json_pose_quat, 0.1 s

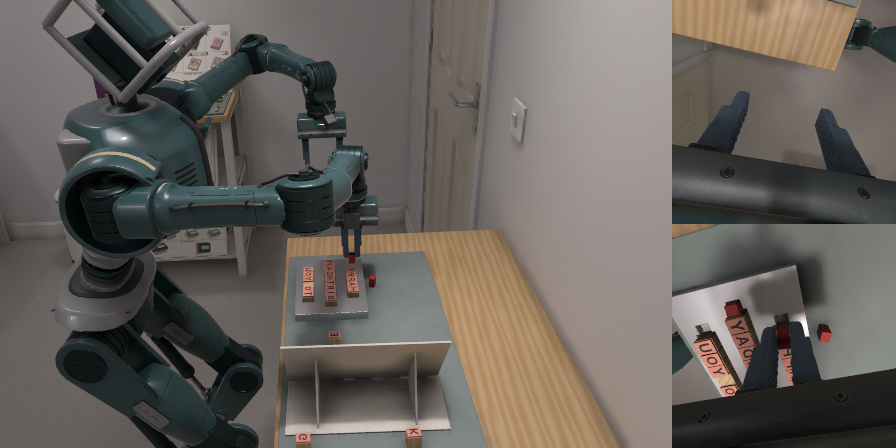R 441 4 78, 0 0 -100, 100 -2 0, 13. L 391 214 194, 1 0 -100, -100 1 -1, 64. Base. Camera 373 -1108 751, 3 88 -48, 100 -5 -3
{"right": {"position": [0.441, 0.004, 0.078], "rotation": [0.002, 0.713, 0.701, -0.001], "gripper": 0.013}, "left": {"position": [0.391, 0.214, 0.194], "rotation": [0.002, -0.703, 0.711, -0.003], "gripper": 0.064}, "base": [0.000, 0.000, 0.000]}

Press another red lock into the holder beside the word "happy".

{"right": {"position": [0.440, 0.007, 0.078], "rotation": [0.000, 0.714, 0.701, -0.001], "gripper": 0.000}, "left": {"rotation": [0.003, -0.703, 0.711, -0.002]}}
